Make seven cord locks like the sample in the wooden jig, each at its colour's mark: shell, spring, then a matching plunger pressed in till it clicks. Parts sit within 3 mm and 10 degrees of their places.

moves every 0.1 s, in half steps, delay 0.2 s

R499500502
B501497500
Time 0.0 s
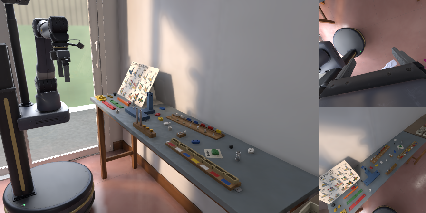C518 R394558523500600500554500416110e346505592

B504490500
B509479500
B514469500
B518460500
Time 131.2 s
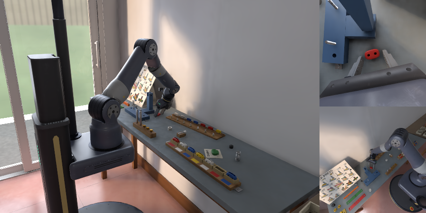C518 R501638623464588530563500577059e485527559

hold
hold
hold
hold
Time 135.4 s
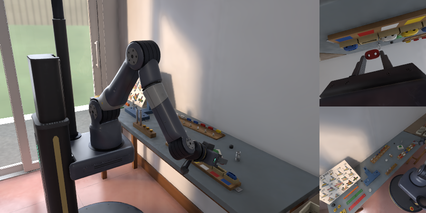C518 R564622459573547549444502583042e488523462

hold
hold
hold
hold
hold
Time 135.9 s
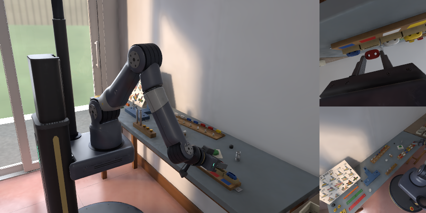C518 R564625458574547548445500584042e489526460

R498500504
hold
hold
R499498502
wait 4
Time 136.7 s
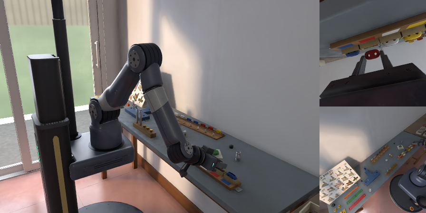C518 R564625459574547548445500584042e489525461

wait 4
R499508502
R499516502501500498500
R500516500
R500512500501500498500
R499510502501500498500
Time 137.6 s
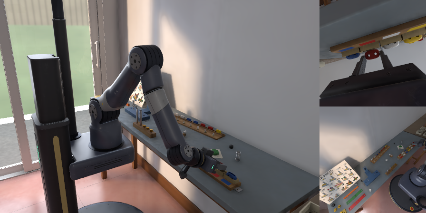C518 R564627459574546548445500584042e490527460

R499506502501500498510
R500502500500500500506
hold
hold
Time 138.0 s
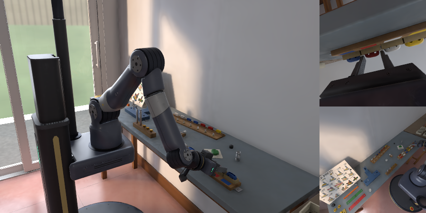C518 R564629459575545549445500584050e491529458

hold
hold
R499480502
R498464504496496498500
R499458515485476495500
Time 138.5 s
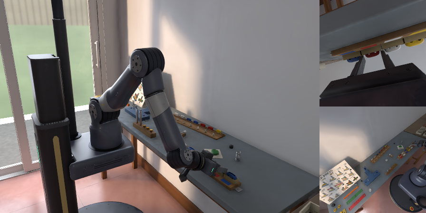C518 R564629459575546548445500584048e491529458

R504462529472454493469
R507470546465440489500
R506478561464434487500
R508484571464432487500
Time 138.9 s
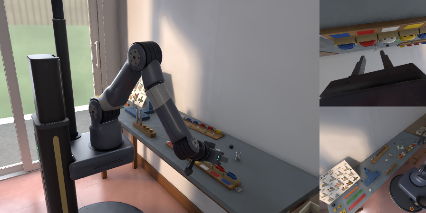C518 R564621463564551558428514568040e489524462

R509486576463430484500
R509490580466432483500
R509492582467432481500
R510494583468432480500
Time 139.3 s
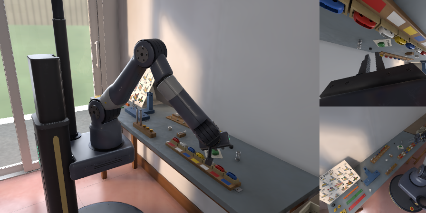C518 R566617479537563568408536517017e493522471

R509496585469432481500
R509498587471432481500
R510500588469430481500
R511502586472430480500
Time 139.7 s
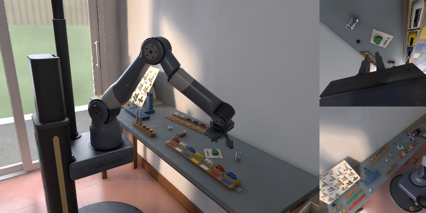C518 R569617497512576564420546460017e499521483

R509502587472430480500
R509504587472430480500
R509506585475432479500
R509510582475432479500
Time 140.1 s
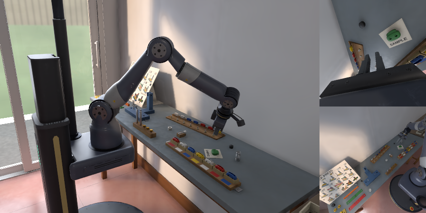C518 R571617516494588546461541417017e503521497

R508512580475430479500
R509514578472428480500
R508518569474432480500
R506524556476436481500
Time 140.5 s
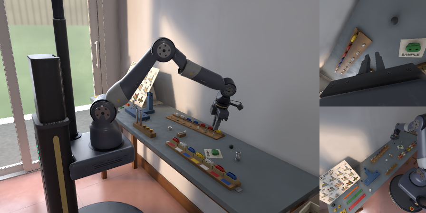C518 R573620535490597523516524404017e505523512

R504528542478442482500
R502528523487460487500
R500526509493480492500
R498516499
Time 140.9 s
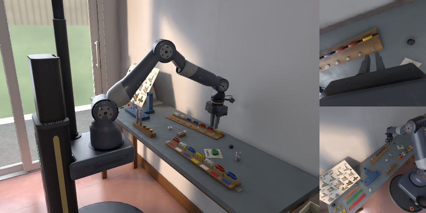C518 R575625546498600502559503419017e506526524

R498504499500498500500
hold
hold
hold
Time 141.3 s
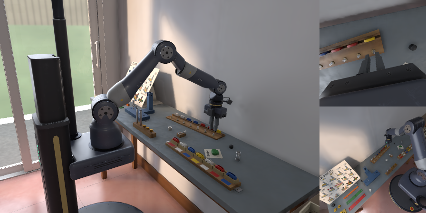C518 R575629546500600500564500423017e506527526

hold
hold
R497496496
hold
hold
R500500500
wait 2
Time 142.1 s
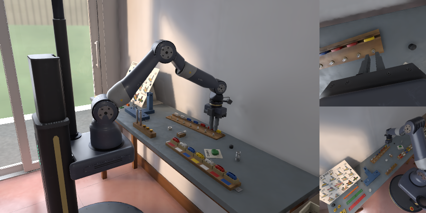C518 R575628546500600500564500423017e506526526

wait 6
R501506498
R502516496
R502520496500498500500
R499520497
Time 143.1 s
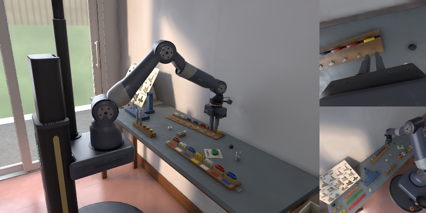C518 R575629546500600500564500423017e506527526

R498516499
R498510499
hold
hold
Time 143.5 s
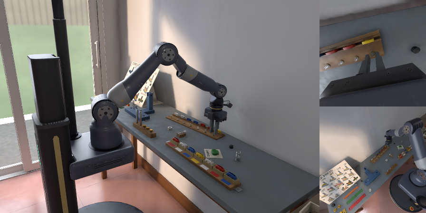C518 R576633546500600500564500423017e508529526

R498498499500500500489
hold
hold
hold
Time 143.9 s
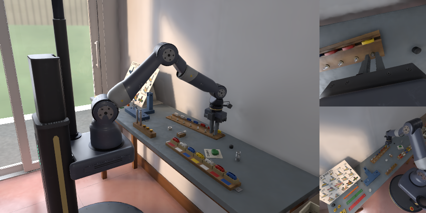C518 R576634546500600500564500423012e508529526

hold
hold
R500480496
R499462484501502498500
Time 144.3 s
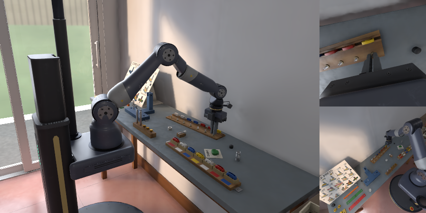C518 R576634546500600500564500423006e508529526

R496460440501504498500
R494472394500504500500
R494478372499504502500
R493482369500504500500
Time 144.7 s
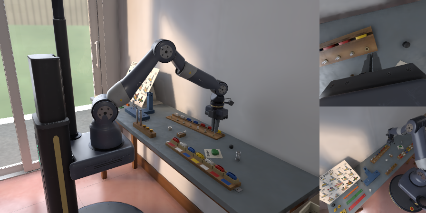C518 R575628537500600500563500422006e506525523

R493486369500504500500
R494488368498504499500
R493490369498504499500
R493488369500504500500
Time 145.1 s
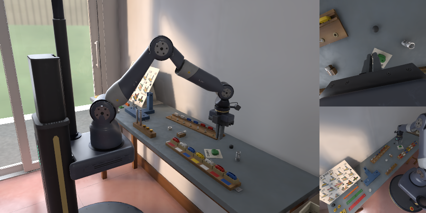C518 R574624509500600500561500420006e503521509

R495490370499504502500
R495492370497504501500
R495490370498504499500
R492490371500504500500
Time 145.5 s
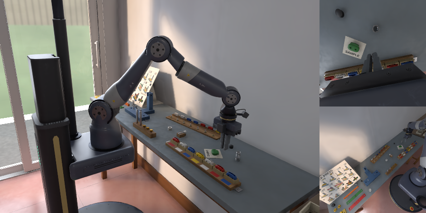C518 R573622480500600500558500419006e502521496

R494494381500504500500
R496496395498504499500
R497508434498504499500
R498516472
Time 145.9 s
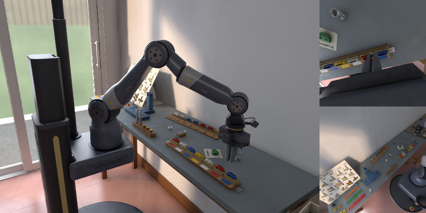C518 R572621453500600500556500417006e502524483

R498514495
hold
hold
hold
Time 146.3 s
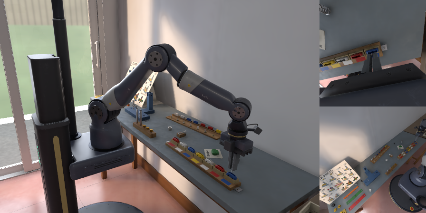C518 R571623446500600500555500416006e503527478

hold
R499498502
R500498504
hold
hold
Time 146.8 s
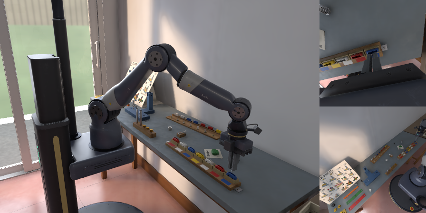C518 R571623447500600500555500416006e503527478

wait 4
R498508499
R498518499
R498520499
R499516502
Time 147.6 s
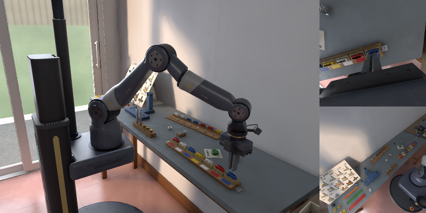C518 R571625447500600500555500416006e503527478

R499512502
R499508502
R498506499
R498506499
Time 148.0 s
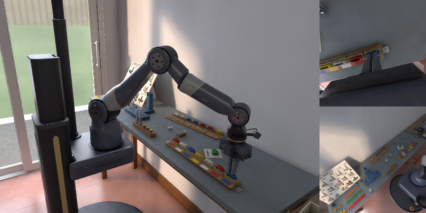C518 R572628447500600500555500416006e504529478

hold
hold
R499504502500500500510
hold
hold
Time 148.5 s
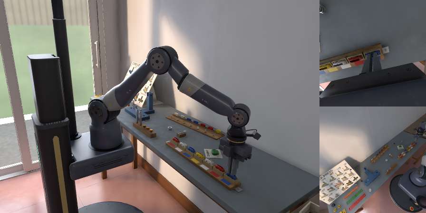C518 R571629447500600500555500416006e505529478

hold
R498502499
hold
hold
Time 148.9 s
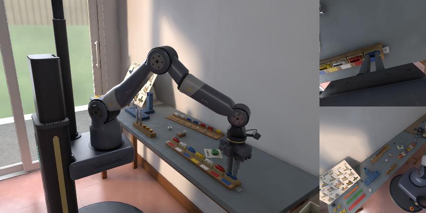C518 R572629447500600500555500416015e505529478

R497488510
R498474526500498500500
R497472565
R493484604500496500503
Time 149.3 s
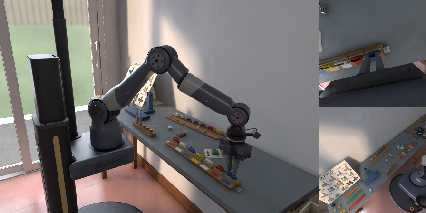C518 R571627448500600500555500416016e504529478

R493490623
R493494623500496500500
R493496623500496500500
R493498623
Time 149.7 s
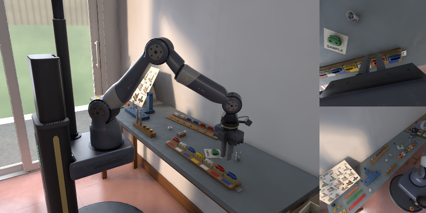C518 R570624470501600500557499418019e502522488

R494498622502496501500
R494498622
R493500619500498500500
R493500623500496500500
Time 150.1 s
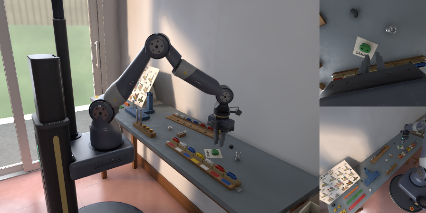C518 R569624498500600500559500419019e500518501

R494502622
R494504620503496499500
R494504622
R493504619500496500500
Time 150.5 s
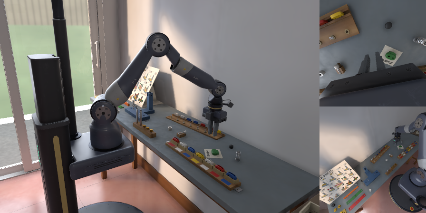C518 R568624524500600499561499421019e499518513

R493510615500496500500
R493514599502496501500
R497518565
R499522529
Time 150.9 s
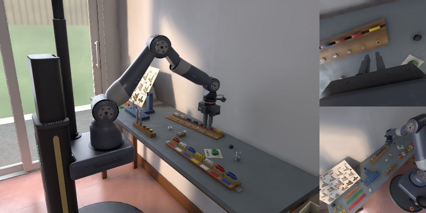C518 R567626550500600499563499423019e500521526

R498514508
hold
R498498499
hold
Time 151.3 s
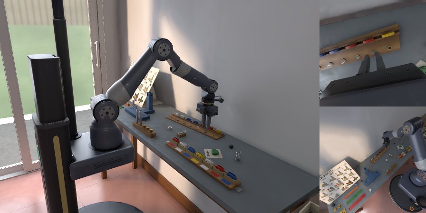C518 R567630557500600500564500423019e502524531

hold
hold
R499498497
R498498495
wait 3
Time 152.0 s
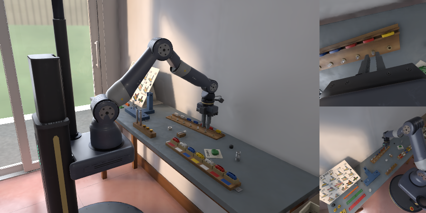C518 R567630556500600500564500423019e502524531

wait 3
R500504500
R500512500500498500500
R500514500
R498514499
R498512499
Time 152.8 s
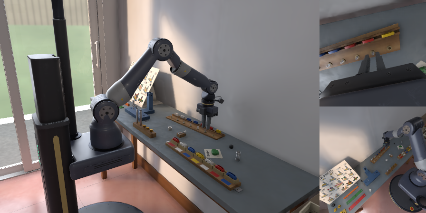C518 R567631556500600500564500423019e503525531

R498508499
hold
hold
R498498499501500498488
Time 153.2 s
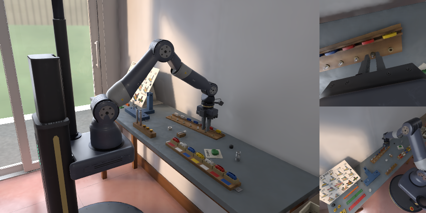C518 R567634556500600500564500424019e504526531

hold
hold
hold
hold
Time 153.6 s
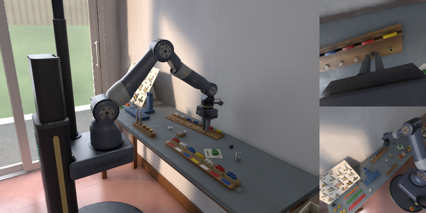C518 R567634557500600500564500424010e503526531

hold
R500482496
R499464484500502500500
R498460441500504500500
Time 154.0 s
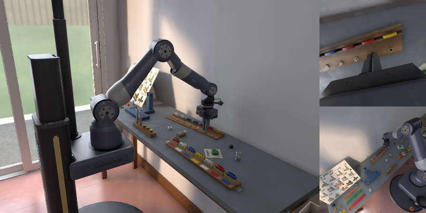C518 R567634556500600500564500424006e503526531

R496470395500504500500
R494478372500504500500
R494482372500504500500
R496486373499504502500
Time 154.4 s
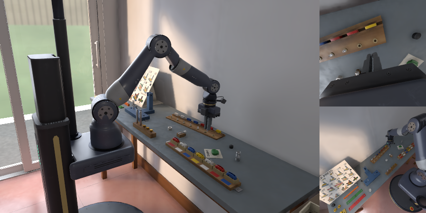C518 R566627541501600500562500422007e500520524

R495488370497504501500
R494490372498504499500
R494488372500504500500
R496490373500504500500
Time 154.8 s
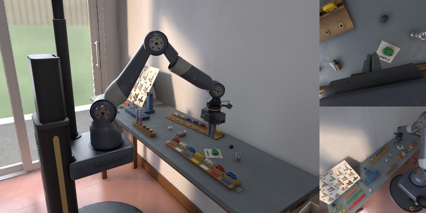C518 R565624513500600500560500420006e498516511

R496490373498504499500
R495490370498504499500
R496492373498504499500
R496494382499504502500
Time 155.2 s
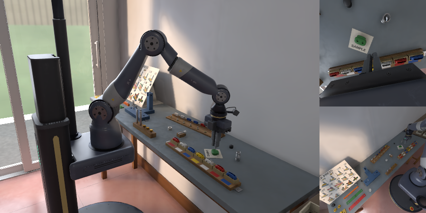C518 R564622485501600500558500418006e496515498

R496496395499504502500
R497508434498504499500
R497518474
R499514497
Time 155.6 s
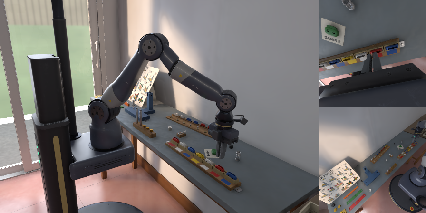C518 R563621460500600500555500417006e496518487

hold
hold
hold
hold
hold
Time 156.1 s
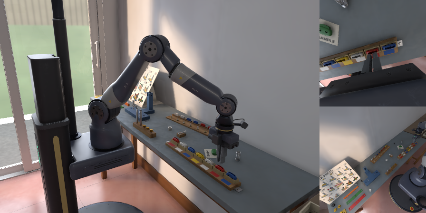C518 R563623459500600500555499416006e497519485

hold
R499498502
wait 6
R499510502
R499518502
R497520501
R498516499
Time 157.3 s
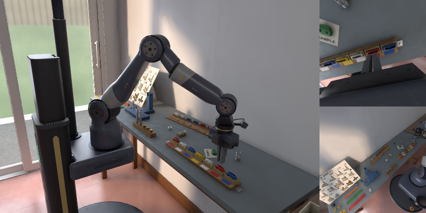C518 R563624459501600499555499416006e498520485

R500512500
R500508500
R497506501
R497506501
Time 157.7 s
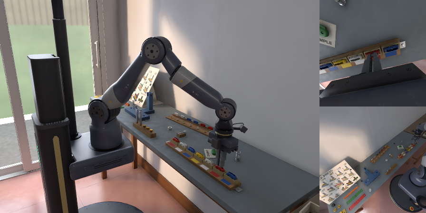C518 R563628459500600499555499416006e499521484

hold
hold
R498504499500500500510
hold
hold
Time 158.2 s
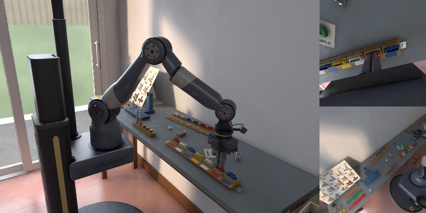C518 R563629459501600499555499416006e499521484

R499504502
hold
hold
hold
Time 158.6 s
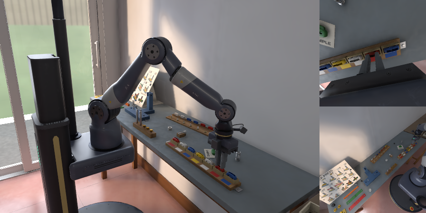C518 R563629459501600499555499416016e499521484

R497488510
R497474528502498501500
R497474565
R494484602500496500500
R492490621
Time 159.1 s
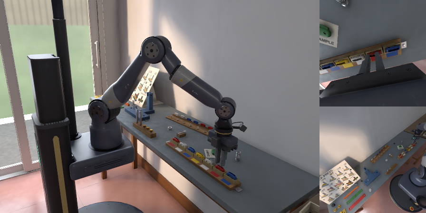C518 R563626462500600500555500417016e498520486

R491492623500496500500
R493496619500496500500
R494498622500496500500
R493498623
